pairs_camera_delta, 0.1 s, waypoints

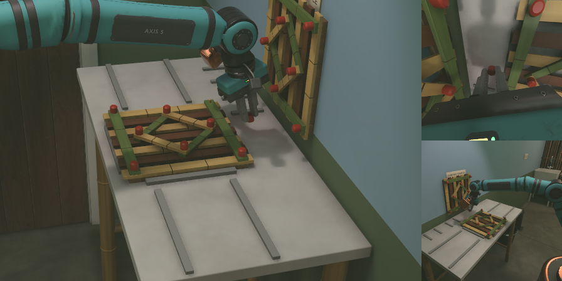R 89 -63 1623, 18 76 63, -81 48 -34, 17. Camera 853, 4 -85 -52

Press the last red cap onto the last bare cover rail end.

position x=-59 y=-60 z=+55 rotation rx=-3.2 ry=-2.6 rz=+4.0 grip=-17
